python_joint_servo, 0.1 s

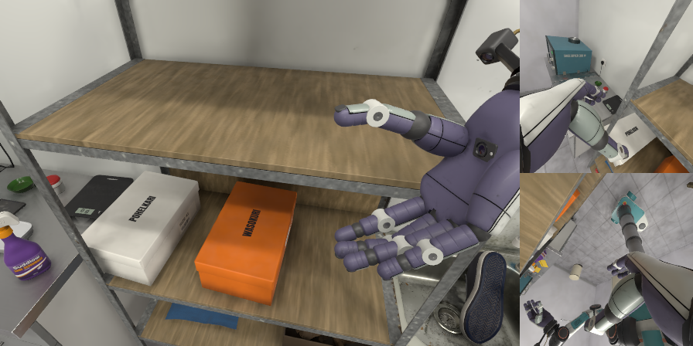R joints 51 68 -25 137 -52 76 -10, 289 -91 563, 6 99 -8, -28 -6 -96, 93, tips 15 -10 122, 21 103 119, 4 105 123, -13 105 119, -28 102 98. L joints -11 62 34 136 48 -79 102, 439 390 500, 62 -44 -64, -53 -85 8, 93, tips 15 10 122, 21 -103 119, 4 -105 123, -13 -106 119, -28 -101 98. Torso joints 687. Camera 112 -5 719, 78 -5 -62, -6 -100 0
right.servo_j([0.882, 1.185, -0.439, 2.398, -0.908, 1.324, -0.179])
right.gripper.move(0.093)
right.move_thumb(0.015, -0.010, 0.122)
right.move_index(0.021, 0.103, 0.119)
right.move_middle(0.004, 0.105, 0.123)
right.move_ring(-0.013, 0.105, 0.119)
right.move_little(-0.028, 0.102, 0.098)
left.servo_j([-0.197, 1.077, 0.601, 2.368, 0.845, -1.380, 1.780])
left.gripper.move(0.093)
left.move_thumb(0.015, 0.010, 0.122)
left.move_index(0.021, -0.103, 0.119)
left.move_middle(0.004, -0.105, 0.123)
left.move_ring(-0.013, -0.106, 0.119)
left.move_little(-0.028, -0.101, 0.098)
torso.move(0.687)

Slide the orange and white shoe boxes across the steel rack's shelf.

right.servo_j([0.787, 1.180, -0.466, 2.412, -0.853, 1.207, -0.087])
left.servo_j([-0.194, 1.066, 0.517, 2.363, 0.784, -1.345, 1.812])
